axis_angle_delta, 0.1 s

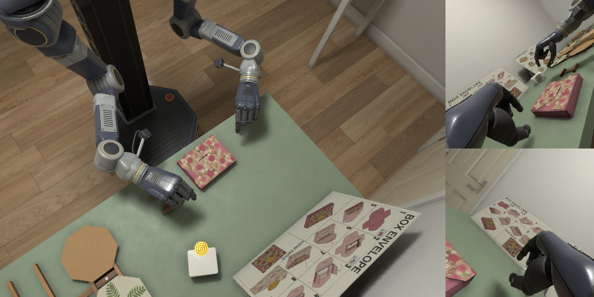R 567 -130 97, 58 30 -76, 67 36 65, 15, tips 15 26 124, 15 68 125, 6 44 75, -10 41 66, -21 39 59. L 469 132 72, 45 -42 -79, -57 54 -62, 15, tips 15 -25 125, 16 -67 125, 6 -43 74, -10 -40 66, -22 -39 60. Base. Camera 753 -239 985, -25 29 -92, 60 80 8

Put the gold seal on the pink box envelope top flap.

right position: 4.8 -3.0 0.9; rotation: 0.07 -0.19 -0.98 11.7; gripper: 1.5; thumb: 0.0 0.0 0.0; index: -0.1 0.0 0.0; middle: 0.0 0.0 0.1; ring: 0.0 0.0 0.0; little: 0.0 0.0 0.0
left position: -1.7 2.8 1.6; rotation: 0.00 0.03 1.00 4.5; gripper: 1.5; thumb: 0.0 0.0 0.0; index: 0.0 0.0 0.0; middle: 0.0 0.0 0.0; ring: 0.0 0.0 0.0; little: 0.0 0.0 0.0
base: 0.0 0.0 0.0
